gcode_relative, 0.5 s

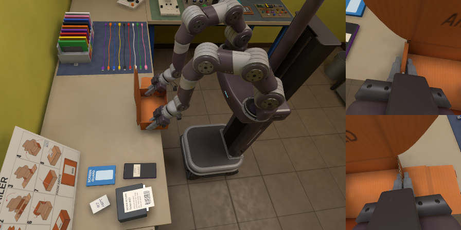R 508 -117 792, 67 1 -74, 3 -100 1, 7. L 516 105 796, 66 6 -75, -4 -99 -12, 19. Base. Camera 560 641 1709, -16 -54 -83, -99 14 10

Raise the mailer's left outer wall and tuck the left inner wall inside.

T1 G91 G1 X-0.4 Y0.0 Z0.3 A0.0 B0.0 C0.0 S0.0
T2 G91 G1 X-0.9 Y1.9 Z-6.9 A0.0 B0.0 C0.0 S16.9
